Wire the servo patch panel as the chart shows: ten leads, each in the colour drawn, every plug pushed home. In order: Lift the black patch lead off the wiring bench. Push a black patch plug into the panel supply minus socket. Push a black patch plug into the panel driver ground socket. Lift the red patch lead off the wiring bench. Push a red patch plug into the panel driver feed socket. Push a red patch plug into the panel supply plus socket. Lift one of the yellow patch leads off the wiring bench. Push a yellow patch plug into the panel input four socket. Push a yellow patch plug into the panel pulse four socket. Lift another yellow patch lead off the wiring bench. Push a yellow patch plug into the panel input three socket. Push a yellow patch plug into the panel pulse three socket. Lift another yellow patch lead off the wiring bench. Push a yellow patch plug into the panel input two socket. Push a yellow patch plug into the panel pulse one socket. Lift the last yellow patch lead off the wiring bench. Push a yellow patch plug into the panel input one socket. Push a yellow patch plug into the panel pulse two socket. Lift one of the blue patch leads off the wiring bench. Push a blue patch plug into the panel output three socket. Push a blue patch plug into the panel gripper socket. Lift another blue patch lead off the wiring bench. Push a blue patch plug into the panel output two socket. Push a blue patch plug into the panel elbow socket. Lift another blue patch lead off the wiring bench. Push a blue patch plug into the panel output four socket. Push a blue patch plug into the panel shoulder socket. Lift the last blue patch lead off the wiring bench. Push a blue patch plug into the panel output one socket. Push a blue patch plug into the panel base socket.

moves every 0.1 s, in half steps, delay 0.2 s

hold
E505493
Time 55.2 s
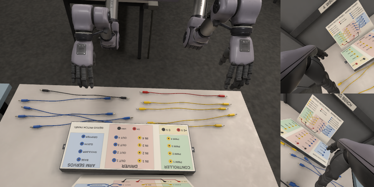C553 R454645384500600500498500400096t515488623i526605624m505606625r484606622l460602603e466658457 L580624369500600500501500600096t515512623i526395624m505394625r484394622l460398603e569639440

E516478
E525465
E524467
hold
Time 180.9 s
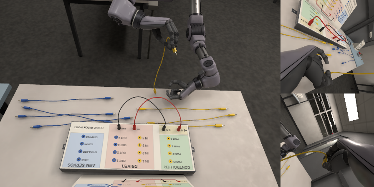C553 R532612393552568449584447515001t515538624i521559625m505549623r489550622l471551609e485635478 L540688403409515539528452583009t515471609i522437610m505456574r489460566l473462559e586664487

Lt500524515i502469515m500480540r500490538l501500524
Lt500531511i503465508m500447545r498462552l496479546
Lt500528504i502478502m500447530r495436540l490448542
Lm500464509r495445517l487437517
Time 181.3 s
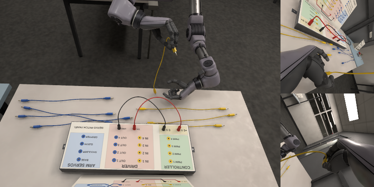C553 R532612393552568449584447515001t515537624i521559625m505549623r489550622l471551609e485635478 L540688403409515539528452583044t515488622i524411626m505447606r489458594l474465575e586664487

Lt500508498i500497499m500482500r498474501l491458498
Lt500503499m500490500r499490498l497485495
Ll499496498
Ll499497498
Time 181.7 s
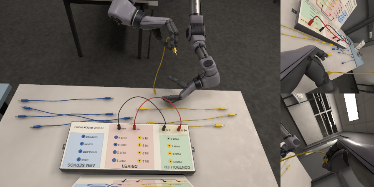C553 R532612393552568449584447515001t515537624i521559625m505549623r489550622l471551609e485635478 L540688403409515539528452583096t515510624i526398625m505400625r484398623l461403606e586664487

Lr500498500
hold
hold
hold
hold
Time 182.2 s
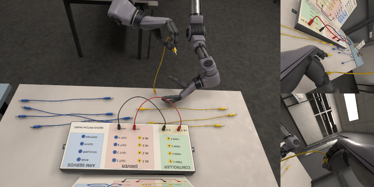C553 R532612393552568449584447515001t515537624i521559625m505549623r489550622l471551609e485635478 L540688403409515539528452583096t515512623i526396625m505394626r484393622l460398603e586664487

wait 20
L502498500496500498500t500494501i500501500m500501499r500501500l500501501
L504498498492502494500t500491502i500504501m500504500r500505500l501503502
L506498496484506490500t500489501i499507500m500508500r501508500l501506503
L510496494478510488500t500489500i499507499m500510500r501510500l502508504
L512496494474512484500t500489500m500511500r501510500
L512498494472512482500t500490500i499506499m500511500r501510500l501505502
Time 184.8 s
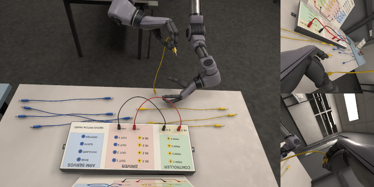C553 R532612393552568449584447515001t515537624i521559625m505549623r489550622l471551609e485635478 L541688403411522540528457586088t515504625i525403627m505398625r484398622l461401605e586663487

R500502500 L510498494472514482500t500489500i499508500m500511500r501511500l501506502
L512496494470514482500t500489500i499510500m500511500r501511500l502507502
L512496492472514482500t500489500i499510500m500510500r501511500l502509501
L512498494472516482500t500490500i499510500m500511500r501511500l502510501
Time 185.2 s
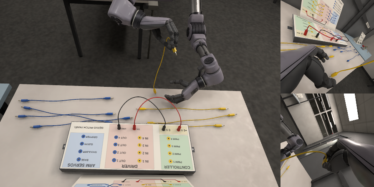C553 R532613393552568449584447515001t515537624i521559625m505549623r489550622l471551609e485635478 L544688402418541541532472590063t515490624i524412625m505412625r486412622l463409608e585660485

L510498494472516482500i499511500m500511500r501511500l502510500
L510498492474516482500t500498500i500505500m500505500r500505500l502510500
L508498492474518482500t500498500i500505500m500504500r500504500l501504500
R500500500 L508498494474518482500t500496499m500501500l501504500
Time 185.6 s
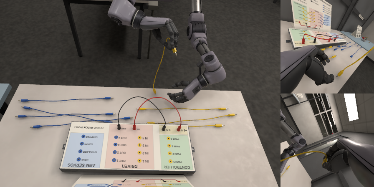C553 R532613393552568449584447515001t515537624i521559625m505549623r489550622l471551609e485635478 L547688400430560539540487591037t515478625i523425626m505426625r487426622l465421610e585658484

L506500494474518484500t500501500i500501500l500501500
L504502496476520484500t500497500i500502500m500501500l501503500
L500502496476522482500t500501500i500501500
L498502496476522482500
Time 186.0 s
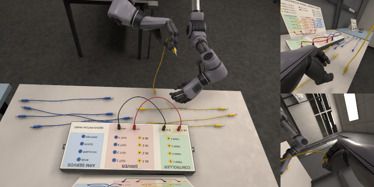C553 R532613393552568449584447515001t515537624i521559625m505549623r489550622l471551609e485635478 L549689398444575534551500586031t515475624i523429625m505429625r487430622l467427610e583655483

L494504496478524484500
L490508500478524484500
L480510504480526486500
L470516510482528488500
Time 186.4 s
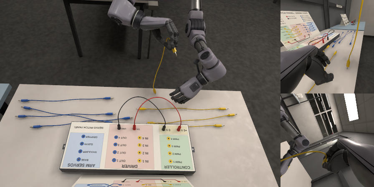C553 R532613393552568449584447515001t515537624i521559625m505549623r489550622l471551609e485635478 L549690397460587528566507575031t515476624i523430625m505430625r487430622l467429610e581652481

L456522514486528492500
L444530520492526498500
L444526518496518502500
L450518514498510502500
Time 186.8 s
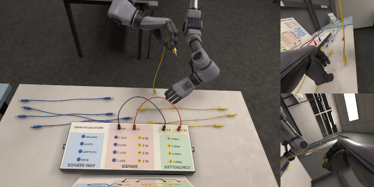C553 R532613393552568449584447515001t515537624i521559625m505549623r489550622l471551609e485635478 L543694399472594522580510559031t515476624i523430625m505430625r487430622l467429610e576651481

L454512512500506504500
L458508512500504504500
L468506518
L478504524
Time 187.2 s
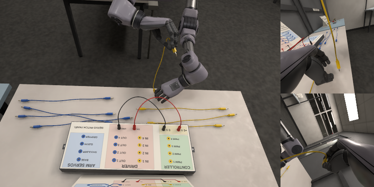C553 R532613393552568449584447515001t515537624i521559625m505549623r489550622l471551609e485635478 L532698403473593523586513550031t515476624i523430625m505430625r487430622l467429610e570650481

L488504524
L496502514
L500502506
hold
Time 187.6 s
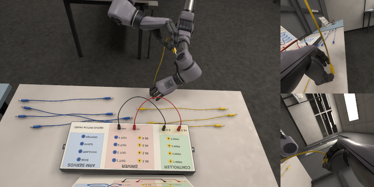C553 R532613393552568449584447515001t515537624i521559625m505549623r489550622l471551609e485635478 L527699407472593523586514550031t515476624i523430625m505430625r487430622l467429610e566658486

L500500500
hold
hold
hold
